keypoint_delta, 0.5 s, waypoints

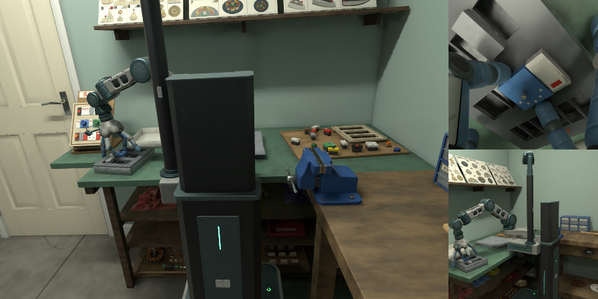R -517 480 1235, 20 98 -3, 23 -1 97, 46, tips 0 -31 156, 98 0 156, 0 34 157, -97 0 155. Base. Camera 539, -2 37 93, 100 6 0

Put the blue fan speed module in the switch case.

R503472518500500494503500508t500495501i513500492m500502501r488500493 B500500500
